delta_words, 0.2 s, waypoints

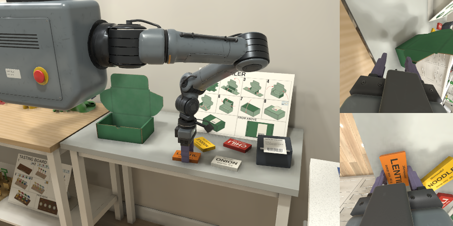R 51 601 1069, 0 100 0, 30 0 95, 57. L -382 466 1457, 61 76 -21, 49 -57 -66, 52. Base. Camera 616, -1 37 93, 100 3 0

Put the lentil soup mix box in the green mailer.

R left 1 up 23 away 2 tipaway 0 close 5 B500500500
